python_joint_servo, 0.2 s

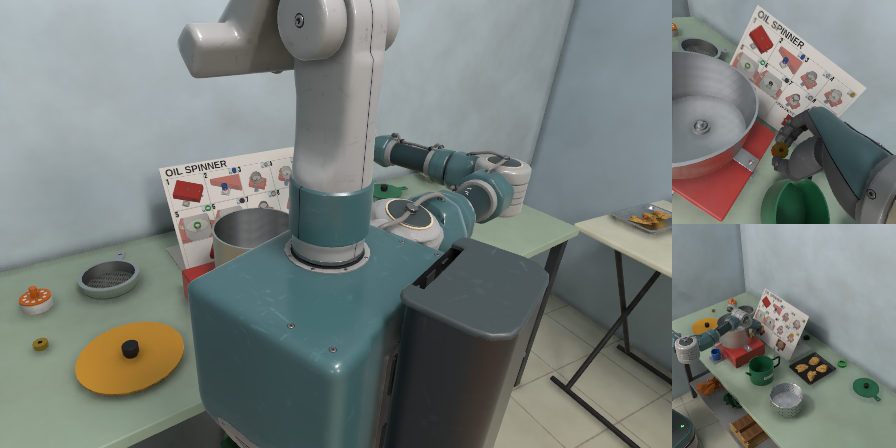R joints 104 98 -104 95 92 -52 9, 467 -511 990, 3 17 -99, 99 -16 0, 20, tips 15 28 124, 24 62 126, 6 63 125, -10 43 56, -22 42 51. Torso joints 695. Base. Camera -165 294 1488, 51 -73 -46, -80 -59 6
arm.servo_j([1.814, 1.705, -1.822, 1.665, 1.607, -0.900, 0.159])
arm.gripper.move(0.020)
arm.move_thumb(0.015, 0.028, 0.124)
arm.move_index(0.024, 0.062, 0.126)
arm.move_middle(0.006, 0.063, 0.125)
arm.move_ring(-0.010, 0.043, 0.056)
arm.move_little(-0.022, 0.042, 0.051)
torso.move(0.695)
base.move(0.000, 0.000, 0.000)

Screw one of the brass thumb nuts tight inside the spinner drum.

arm.servo_j([1.766, 1.723, -1.874, 1.681, 1.664, -0.810, 0.054])
arm.gripper.move(0.005)
arm.move_thumb(0.017, 0.042, 0.120)
arm.move_index(0.022, 0.053, 0.123)
arm.move_middle(0.006, 0.058, 0.122)
arm.move_little(-0.021, 0.042, 0.051)
